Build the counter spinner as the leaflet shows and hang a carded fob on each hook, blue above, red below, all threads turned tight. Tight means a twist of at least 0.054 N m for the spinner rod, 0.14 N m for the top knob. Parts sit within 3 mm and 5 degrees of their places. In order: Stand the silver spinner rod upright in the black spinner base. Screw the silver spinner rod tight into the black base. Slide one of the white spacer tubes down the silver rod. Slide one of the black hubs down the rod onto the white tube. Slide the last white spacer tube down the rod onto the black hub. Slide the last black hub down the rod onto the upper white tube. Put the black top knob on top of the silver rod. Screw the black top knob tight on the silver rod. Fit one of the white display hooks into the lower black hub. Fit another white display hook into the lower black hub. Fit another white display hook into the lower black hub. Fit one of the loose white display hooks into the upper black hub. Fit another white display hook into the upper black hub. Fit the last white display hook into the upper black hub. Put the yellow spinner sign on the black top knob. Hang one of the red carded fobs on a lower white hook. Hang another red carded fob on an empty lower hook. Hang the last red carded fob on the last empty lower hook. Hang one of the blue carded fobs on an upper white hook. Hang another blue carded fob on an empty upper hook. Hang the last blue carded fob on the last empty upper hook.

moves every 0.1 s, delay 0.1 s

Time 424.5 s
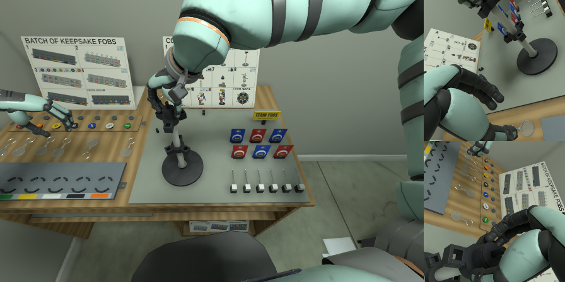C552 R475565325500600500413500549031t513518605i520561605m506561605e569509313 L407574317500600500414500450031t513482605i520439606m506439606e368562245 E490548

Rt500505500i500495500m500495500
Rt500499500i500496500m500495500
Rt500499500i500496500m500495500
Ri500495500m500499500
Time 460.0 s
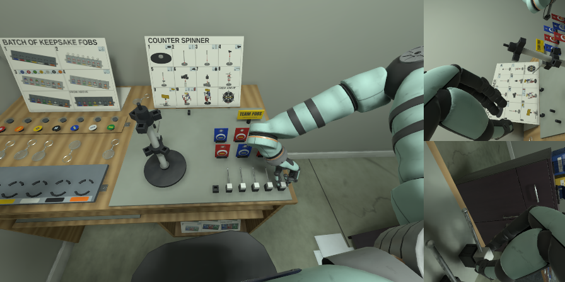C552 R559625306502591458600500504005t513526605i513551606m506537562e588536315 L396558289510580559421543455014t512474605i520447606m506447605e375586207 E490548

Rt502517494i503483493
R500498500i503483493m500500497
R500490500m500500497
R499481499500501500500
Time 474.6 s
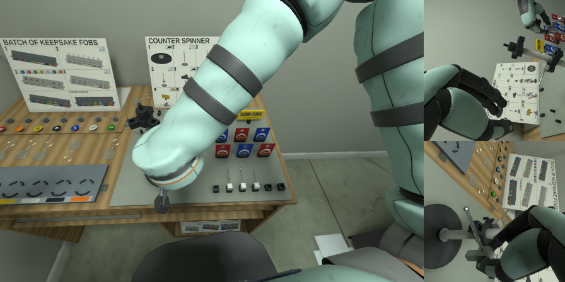C552 R469586308517590540407501537004t513529604i513552605m506538552e537499306 L396558289510580559421543455014t512474605i520447606m506447605e376586208 E490548

R476505519499471501500
R482507517499477501500
R488506514500484502500
R495503508500492502500t501514495i503485494
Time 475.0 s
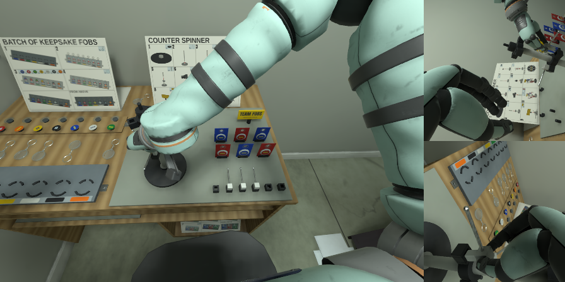C552 R460589315501590543400500502004t513529604i513552605m506538552e541506311 L396558289510580559421543455014t512474605i520447606m506447605e376586207 E490548

hold
hold
hold
hold
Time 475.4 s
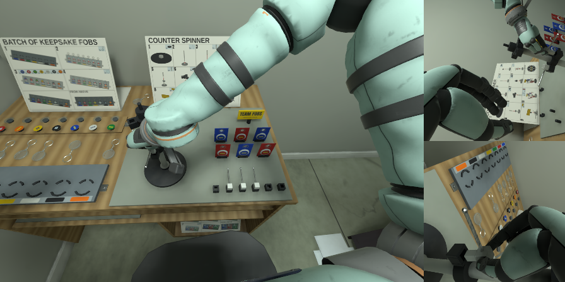C552 R460589316500590543400500500004t513528604i514551605m506538552e542507312 L396558289510580559421543455014t512474605i520447606m506447605e376586207 E490548

hold
hold
R502499500500499500500
hold
hold
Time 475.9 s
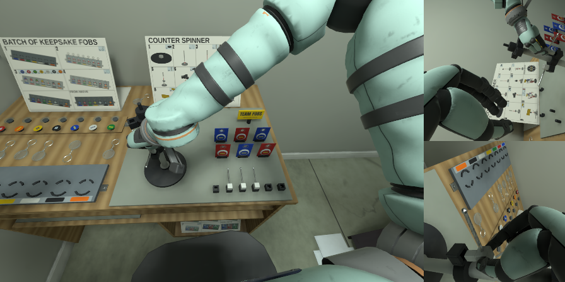C552 R460589316499590543400500499004t513528604i514551605m506538552e542507312 L396558289510580559421543455014t512474605i520447606m506447605e376586207 E490548

hold
R501500498499503502500
R501501498499504505500
R502501499500503504500
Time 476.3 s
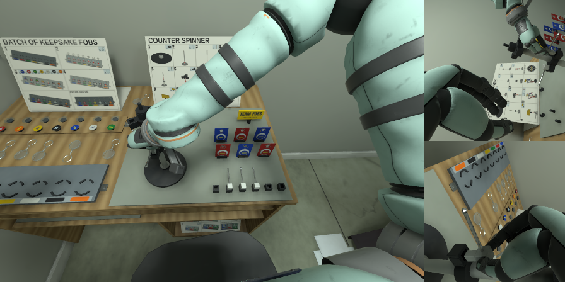C552 R460590316498591542400496502004t513528604i514551605m506538552e543509314 L396558289510580559421543455014t512474605i520447606m506447605e376586208 E490548

R502499499
hold
Rt502515495
hold
hold
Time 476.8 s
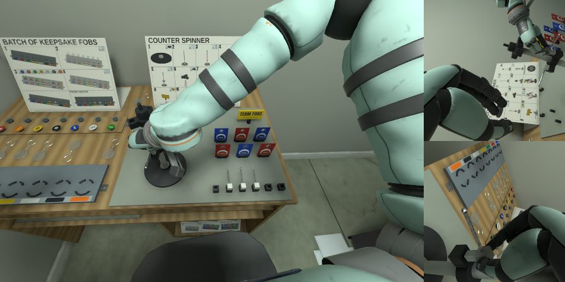C552 R460590316497590543400495504004t513528604i514551605m506538552e543509314 L396558289510580559421543455014t512474605i520447606m506447605e376586207 E490548

R501499500500500501500
R501499500501499501500
R502501500501499501500
R502503499
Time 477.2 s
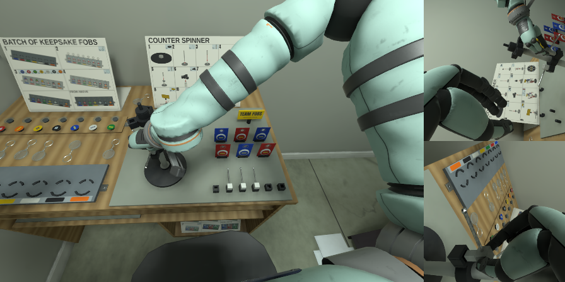C552 R460591316496590543400494503004t513528604i514551605m506538552e544511314 L396558289510580559421543455014t512474605i520447606m506447605e376586207 E490548

hold
hold
R501499499
Rt503515495
hold
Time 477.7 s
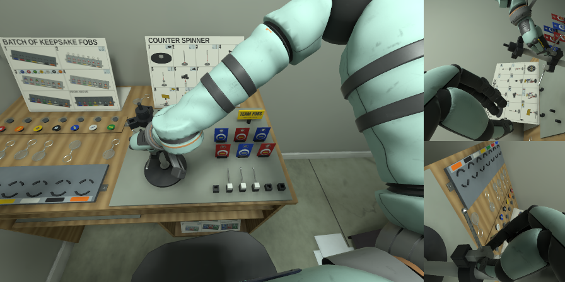C552 R460591316496590543400494503004t513528604i514551605m506538552e544511315 L396558289510580559421543455014t512474605i520447606m506447605e376586207 E490548

R501502499
R501505499
R501506499
R502505499
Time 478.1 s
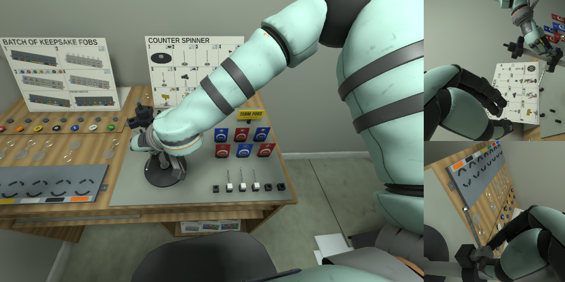C552 R460594316496590543400494503004t514528604i514551605m506538552e543513316 L396558289510580559421543455014t512474605i520447606m506447605e376586207 E490548

hold
hold
R501499499
hold
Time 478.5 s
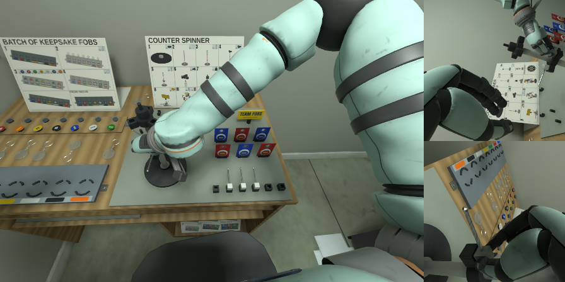C552 R460595316496590543400494503004t514528604i514551605m506538552e543514316 L396558289510580559421543455014t512474605i520447606m506447605e376586207 E490548

Rt502512496i501489496
Rt500504499i500496499
Rt500499500i500501500
Rt500499500
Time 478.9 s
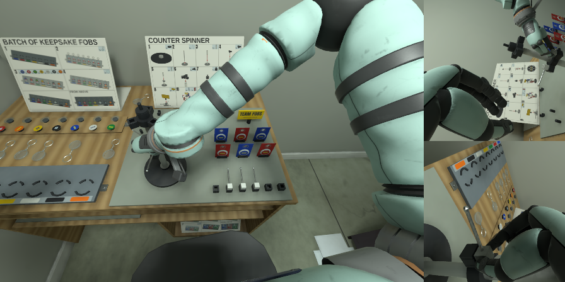C552 R460595316496590543400494503005t514527604i514552605m506538552e543514316 L396558289510580559421543455014t512474605i520447606m506447605e376586207 E490548

Rt500498500i500502500
Rt500498500i500502500
Rt500496500i500504500
Rt500495500m500500501
Ri500502500m500499504
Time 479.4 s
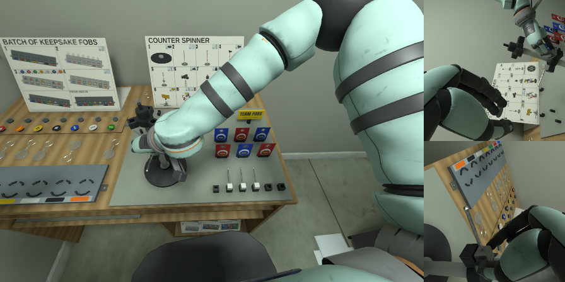C552 R460595316496590543400494503011t513524604i514556605m506538552e543514316 L396558289510580559421543455014t512474605i520447606m506447605e376586207 E490548

Ri499501500m500498506
Rt499499500m500498506
Ri499501500m500500505
Rm499500504
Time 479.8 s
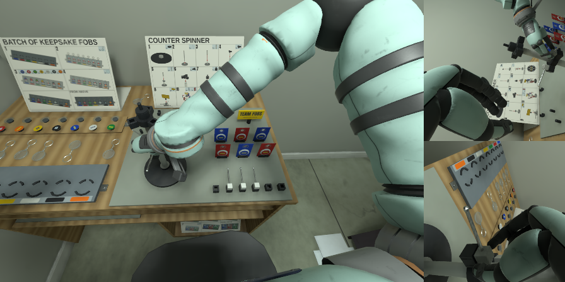C552 R460595316496590543400494503013t513521604i513557605m506536559e543514316 L396558289510580559421543455014t512474605i520447606m506447605e376586207 E490548

Rm500500502
R501497499m500500502
R502488495
R503480490500501500500
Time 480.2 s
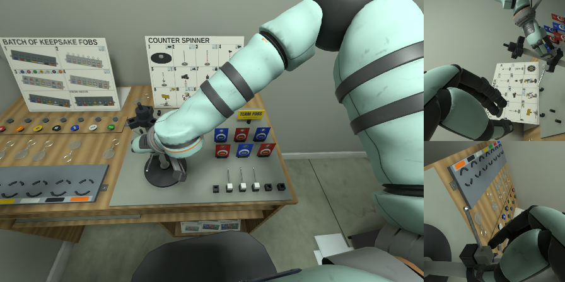C552 R460594316496590543400494503014t513521604i513558605m506536562e544512315 L396558289510580559421543455014t512474605i520447606m506447605e376586207 E490548

R508480486498508500500
R513485485496517500500
R517493486495525500500
R520501487495529500500
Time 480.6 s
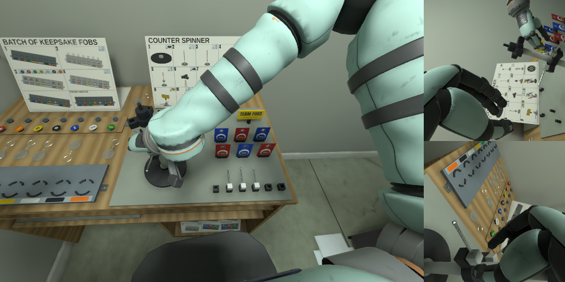C552 R464587310503592540402494521014t513521604i513558605m506536562e542506312 L396558289510580559421543455014t512474605i520447606m506447605e376586207 E490548

R522504488495531501500
R523505488495532502500
R523505488495532502500
R523505489495532502500
